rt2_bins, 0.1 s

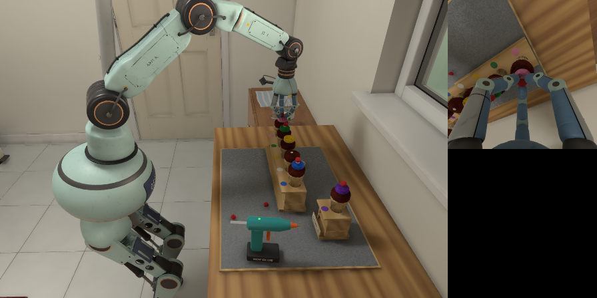R 553 192 949, 0 0 -100, 89 46 0, 14, tips 0 -15 146, 12 7 146, -14 8 146. Base. Camera 305 -843 1487, 1 83 -56, 100 -3 -3

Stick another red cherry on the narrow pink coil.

0 128 128 129 128 128 128 216 128 126 128 129 129 128 127 128 128 128 128 128
